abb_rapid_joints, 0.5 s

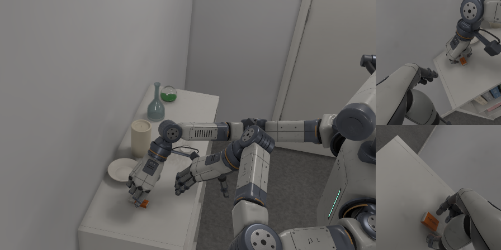R joints 66 14 -51 50 75 -66 -65, 602 -43 25, 26 -4 -96, 16 99 0, 25, tips 15 19 124, 15 75 125, 6 44 74, -10 40 66, -21 39 60. L joints 99 32 -79 120 68 -98 84, 420 39 193, 0 0 -100, -100 0 0, 96, tips 15 12 123, 21 -106 124, 4 -106 125, -13 -107 122, -28 -104 102. Torso joints 745. Camera 381 816 987, 10 -79 -61, -98 -19 8
T_ROB_R: MoveAbsJ [65.5,14.1,-50.7,50.1,75.1,-65.6,-64.6], vmax, fine, tool0;
T_ROB_R: g_MoveTo 24.9;
T_ROB_R: Set_thumb [15.3,19.4,124.1];
T_ROB_R: Set_index [15.4,74.8,125.2];
T_ROB_R: Set_middle [6.2,43.7,73.9];
T_ROB_R: Set_ring [-10.0,40.3,66.0];
T_ROB_R: Set_little [-21.3,39.0,59.6];
T_ROB_L: MoveAbsJ [99.2,31.6,-78.6,119.6,67.6,-98.1,84.1], vmax, fine, tool0;
T_ROB_L: g_MoveTo 96.0;
T_ROB_L: Set_thumb [15.0,12.0,123.1];
T_ROB_L: Set_index [21.1,-105.6,124.2];
T_ROB_L: Set_middle [4.0,-106.2,125.3];
T_ROB_L: Set_ring [-12.6,-106.9,121.5];
T_ROB_L: Set_little [-28.2,-104.4,102.2];
Set_torso [745.4];

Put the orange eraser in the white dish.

T_ROB_R: MoveAbsJ [65.1,13.0,-50.5,47.3,75.3,-64.4,-66.8], vmax, fine, tool0;
T_ROB_R: g_MoveTo 26.9;
T_ROB_R: Set_thumb [15.3,17.6,124.2];
T_ROB_R: Set_index [15.3,75.6,125.2];
T_ROB_R: Set_middle [6.2,43.7,74.4];
T_ROB_R: Set_ring [-10.2,39.7,66.0];
T_ROB_R: Set_little [-20.5,39.0,59.3];
